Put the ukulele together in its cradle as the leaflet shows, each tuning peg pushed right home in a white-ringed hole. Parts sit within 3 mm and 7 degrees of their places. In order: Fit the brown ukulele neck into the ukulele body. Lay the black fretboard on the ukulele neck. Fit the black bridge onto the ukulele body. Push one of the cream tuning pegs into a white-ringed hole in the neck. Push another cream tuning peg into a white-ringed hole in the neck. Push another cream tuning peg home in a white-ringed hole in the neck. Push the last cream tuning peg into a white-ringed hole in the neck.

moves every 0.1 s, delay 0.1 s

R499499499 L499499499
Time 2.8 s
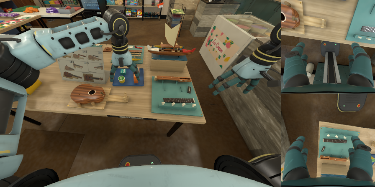C552 R595574319500600500400500494112t519434631i519566631m481566631r481434631e628544255 L483579344500600500600500506112t519566631i519434631m481434631r481566631e421533300 E497552

R499497499 L499497499
R499491499e500490501 L499491499e501492500
R499482498e500482501 L499483499e501484500
R499472498e500474501 L499473498e501476500
R499468498e500470501 L499469498e501472500
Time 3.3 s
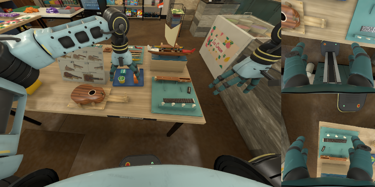C552 R595573319500600500400500494112t519434631i519566631m481566631r481434631e628544255 L483578344500600500600500506112t519566631i519434631m481434631r481566631e421532300 E497552

R499467498e500468501 L499467498e501471500
R499469499e500468501 L499468499e501470500
R499469499e500469501 L499470499e501471500
R499471499e500470501 L499471499e501472500
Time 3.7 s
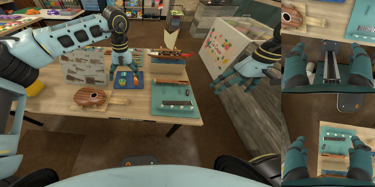C552 R595572319500600500400500494112t519434631i519566631m481566631r481434631e628544255 L483577344500600500600500506112t519566631i519434631m481434631r481566631e421532300 E497552

R499472499e500471501 L499472499e501473500
R499473499e500472501 L499473499e501474500
R499477498e500475500 L499477499e500476501
R499484498e500481500 Le500482501
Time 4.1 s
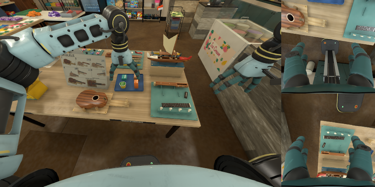C552 R595572319500600500400500494112t519434631i519566631m481566631r481434631e628543255 L483577344500600500600500506112t519566631i519434631m481434631r481566631e421532300 E497552

hold
L498498498
hold
hold
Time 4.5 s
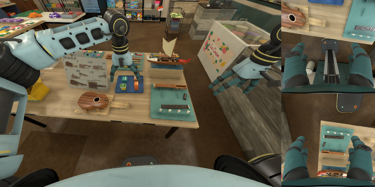C552 R595574319500600500400500494112t519434631i519566631m481566631r481434631e628545255 L483579344500600500600500506112t519566631i519434631m481434631r481566631e421533300 E497552

hold
hold
B505501503
B514504510
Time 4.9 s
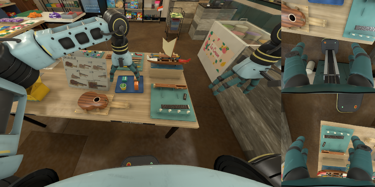C552 R595574319500600500400500494112t519434631i519566631m481566631r481434631e628545255 L483579344500600500600500506112t519566631i519434631m481434631r481566631e421533300 E497552

R498500501 B526508518
B536511526
L496502505 B544514532
B549515536
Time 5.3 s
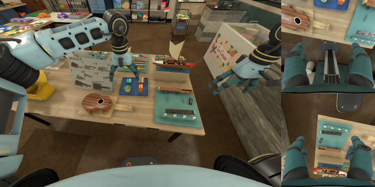C552 R595574320500600500400500494112t519434631i519566631m481566631r481434631e628544253 L483579345500600500600500506112t519566631i519434631m481434631r481566631e422533300 E497552

B552516537
B550515536
B545514532
B538512527
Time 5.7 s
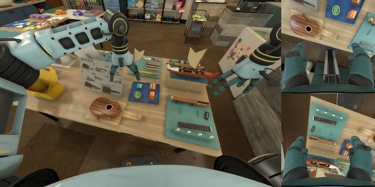C552 R595574319500600499400500494112t519434631i519566631m481566631r481434631e629544250 L483579344500600499600500506112t519566631i519434631m481434631r481566631e423533298 E497552

B528509520
B516505512
hold
hold
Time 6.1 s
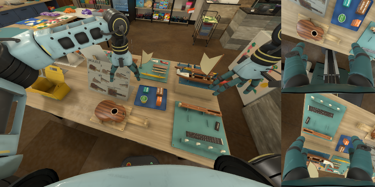C553 R596574318500600499400500494112t519434631i519566631m481566631r481434631e630545252 L484579343500600499600500506112t519566631i519434631m481434631r481566631e422532298 E497552

hold
hold
hold
hold
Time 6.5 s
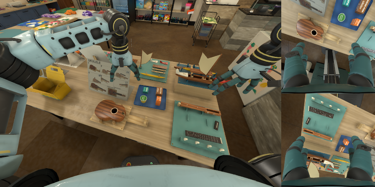C552 R595574319500600500400500494112t519434631i519566631m481566631r481434631e628545256 L483578344500600500600500506112t519566631i519434631m481434631r481566631e421533301 E497552

hold
hold
hold
hold
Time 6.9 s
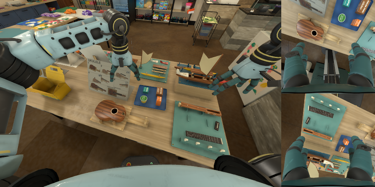C552 R595574319500600500400500494112t519434631i519566631m481566631r481434631e628545255 L483579344500600500600500506112t519566631i519434631m481434631r481566631e421533300 E497552

hold
hold
E494503
E476512
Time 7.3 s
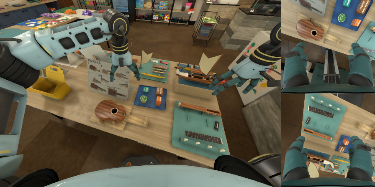C552 R595574319500600499400500494112t519434631i519566631m481566631r481434631e628544255 L483579344500600500600500506112t519566631i519434631m481434631r481566631e421533300 E496552

E457521
E450524
E463518
hold
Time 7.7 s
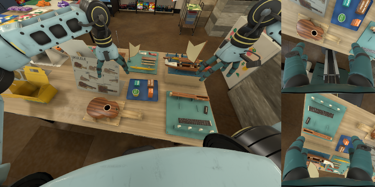C557 R580573335500600500403500477112t519434631i519566631m481566631r481434631e623543278 L465578340500600500597500523112t519566631i519434631m481434631r481566631e411532286 E487557

hold
hold
hold
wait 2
R501508502500496500500t500507500i500493500m500493500r500507500 L492499494
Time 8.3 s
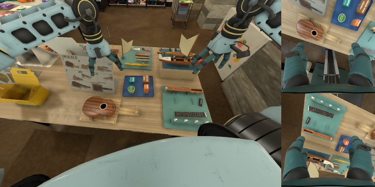C558 R577572337500600500403500475112t519434631i519566631m481566631r481434631e622543281 L462577340500600500597500525112t519566631i519434631m481434631r481566631e410531284 E485558

R503518507500491500500t500512500i500488500m500488500r500512500 L483499490
R506534515500482500500t500512500 L470499483
R508547522501475500500t500511499i500489499m500489499r500511499 L458500477
R510561528501468500500t500511500i500489500m500489500r500511500 L445500470
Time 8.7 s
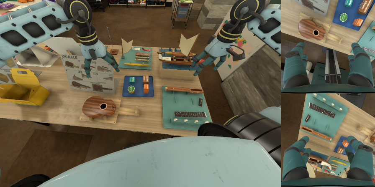C558 R578579340500600499407500464093t519446631i519555631m481555631r481445631e622544281 L457577337500600500597500525112t519566631i519434631m481434631r481566631e406532282 E485558

R512570532501463500500t500511500i500489500m500489500r500511500e496503511 L436500465e468505474
R514576534501460500500t500512500i500488500m500488500r500512500e493502517 L431500462e454507450
R515578534502459500500t500511500i500489500m500489500r500511500e490503523 L429500461
R514579534502459500500t500505500i500491500m500491500r500509500e487502527 L428500460
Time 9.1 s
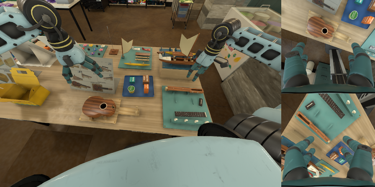C558 R583604352500600498432498427064t519461631i519541631m481541631r481459631e620544286 L435577325500600501597500525112t519566631i519434631m481434631r481566631e389534265 E485558

R513580533503461500500t500504500i500495500m500495500r500505500e484506531 L428500460
R513581531503463500500e480511535 L430500461
R512582529503466500500t500508499i500490499m500490499r500510499 L434500464
R511581525502471500500t500503499i500496499m500496499r500504499 L443500468
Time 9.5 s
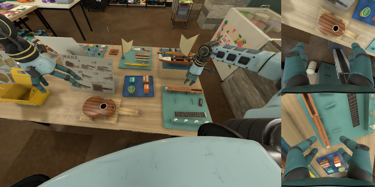C558 R587629363500600498467498406053t519466631i519535631m481535631r481465631e614547297 L413577314500600501597499525112t519566631i519434631m481434631r481566631e379538247 E485558

R509577521503476499500t500499500i500500499m500500499r500501500 L453500474
R506566515503483499500i500503500m500503500r500497500 L466500480
R504553509503489499500 L477500486
R502537504r500498500 L487499492
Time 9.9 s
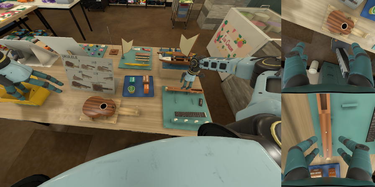C558 R589650368500600499487499401052t519466631i519534631m481534631r481466631e607553305 L402578308501600500597499525112t519566631i519434631m481434631r481566631e377540238 E485558

R501524501 L494499495
Ri500501500
hold
hold
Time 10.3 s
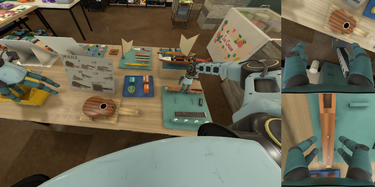C558 R590658369500600500490500400054t519465631i519535631m481535631r481465631e603557308 L399577306500600500597500525112t519566631i519434631m481434631r481566631e376541235 E485558

R500500499
hold
hold
hold
hold
R500499498
L500499498
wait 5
R500499499
hold
hold
R500505499
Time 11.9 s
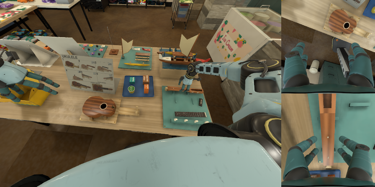C558 R590658369501600500490501400054t519465631i519535631m481535631r481465631e603558308 L399577306500600500597500525112t519566631i519434631m481434631r481566631e376541235 E485558

R500511499500500501500
R500514499
R499514499t500506500i500494500m500494500r500506500
R500511499t500512500i500488500m500488500r500512500
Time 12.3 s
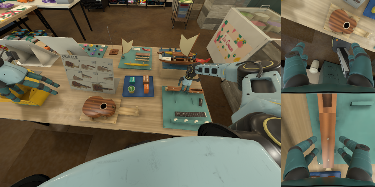C558 R590661369500600500490500400054t519465631i519535631m481534631r481465631e602559309 L399577306500600500597500525112t519566631i519434631m481434631r481566631e376541235 E485558

R500507499500500500500t500512500m500488500r500512500
Rm500492500r500508500
Rt500504499i500494499m500493499r500507499
Rt500510497i500485496m500484495r500516495
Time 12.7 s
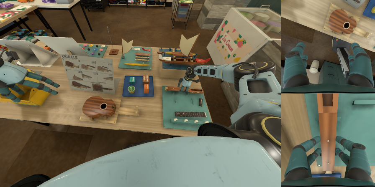C558 R590663369500600500490500400035t519475631i519526631m481526631r481474631e601561309 L399577306500600500597500525112t519566631i519434631m481434631r481566631e376541235 E485558

Rt500516494i500477492m500475491r500524491
hold
R500500499t500514495
Ri500478492
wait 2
R500491499
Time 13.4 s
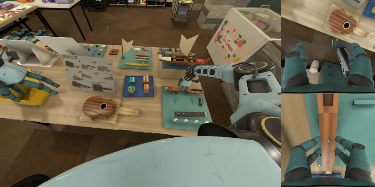C558 R590664369500600500490500400032t519476630i519524631m481525631r481476631e601561309 L399577306500600500597500525112t519566631i519434631m481434631r481566631e376541235 E485558

R499480499
R499464499
R496453497
R486450493e515475491
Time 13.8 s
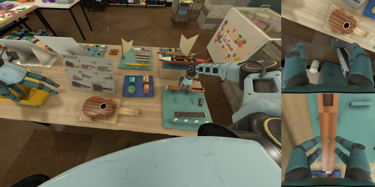C558 R589655369500600500490500400032t519476630i519524631m481525631r481476631e604556307 L399577306500600500597500525112t519566631i519434631m481434631r481566631e376541235 E485558

R473453489
R456462484
R442472479
R430483475
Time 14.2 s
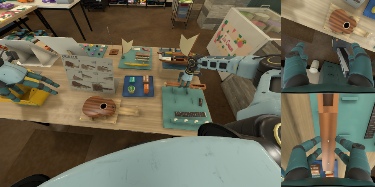C558 R581643366500600501490501400032t519476630i519524631m481525631r481476631e608551305 L399577306500600500597500525112t519566631i519434631m481434631r481566631e376541235 E485558

R423492473
R420498471499499500500e475496523
R419501471e468497527
R418503471e461497528
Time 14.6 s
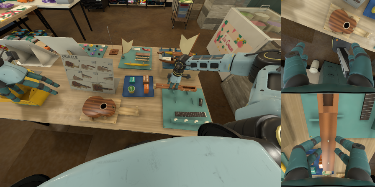C558 R557641358500600500490500400032t519476630i519524631m481525631r481476631e604549308 L399577306500600500597500525112t519566631i519434631m481434631r481566631e376541235 E485558

R419503471499500501500
R419503470
R419503470
R419504470
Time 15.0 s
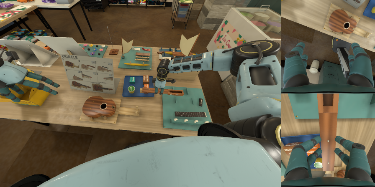C558 R532642350500600500491500400032t519476630i519524631m481525631r481476631e592548317 L399577306500600500597500525112t519566631i519434631m481434631r481566631e377540235 E485558

R419504470
R420504471e435509516
R423503472
R433503475
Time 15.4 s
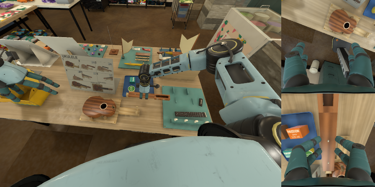C558 R503644340501600499490499400032t519476630i519524631m481525631r481476631e569552325 L399577306500600500597500525112t519566631i519434631m481434631r481566631e377541235 E485558

R444502479
R460501485
R474500489
R486499494
